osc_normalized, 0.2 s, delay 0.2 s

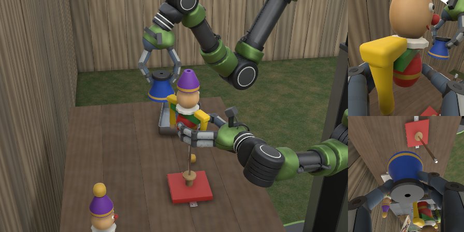R 554 -93 399, 5 32 -94, -98 22 2, 38, tips 0 -27 145, 12 27 146, -12 28 147. L 541 114 371, 68 -73 0, -73 -68 0, 48, tips 0 33 145, 12 -32 146, -12 -32 146. Base. Camera 880 1034 991, -26 -81 -52, -95 31 0

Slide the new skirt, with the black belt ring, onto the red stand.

[0.000, 0.000, 0.000, 0.000, 0.000, 0.000, 0.64, 0.000, 0.000, 0.000, 0.000, 0.000, 0.000, 0.000, 0.000, 0.000, 0.057, 0.073, 0.000, -0.006, 0.007, 0.045, 0.48, 0.000, 0.000, 0.000, 0.000, 0.000, 0.000, 0.000, 0.000, 0.000, -0.085, 0.032, -0.046]
